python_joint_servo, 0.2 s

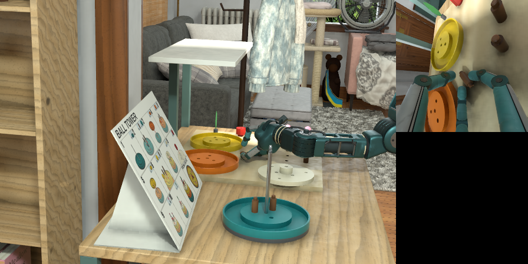R joints -19 13 79 -94 -58 -90, 608 -27 41, 62 -52 -58, -45 37 -81, 30, tips 0 -23 152, 20 12 152, -20 11 152. Torso joints 615. Base. Camera 431 1729 585, 18 -95 -27, -98 -20 3
arm.servo_j([-0.325, 0.221, 1.386, -1.636, -1.018, -1.567])
arm.gripper.move(0.030)
arm.move_thumb(0.000, -0.023, 0.152)
arm.move_index(0.020, 0.012, 0.152)
arm.move_middle(-0.020, 0.011, 0.152)
torso.move(0.615)
base.move(0.000, 0.000, 0.000)

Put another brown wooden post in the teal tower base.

arm.servo_j([-0.326, 0.225, 1.358, -1.650, -1.021, -1.540])
arm.gripper.move(0.027)
arm.move_thumb(0.000, -0.021, 0.152)
arm.move_index(0.018, 0.011, 0.152)
arm.move_middle(-0.018, 0.010, 0.152)
base.move(0.000, 0.000, 0.001)
